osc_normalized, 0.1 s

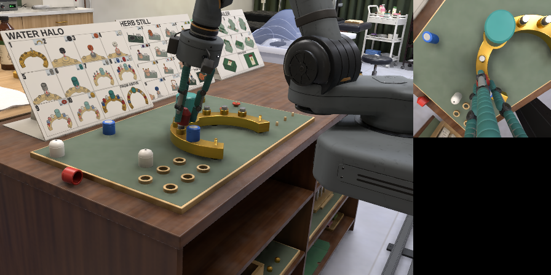R 537 23 101, 22 1 -97, 3 -100 0, 31. Base. Camera -78 850 426, 52 -78 -35, -82 -56 4

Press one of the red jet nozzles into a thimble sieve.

[0.002, -0.001, -0.021, 0.000, 0.000, 0.000, 0.61, 0.000, 0.000, 0.000]
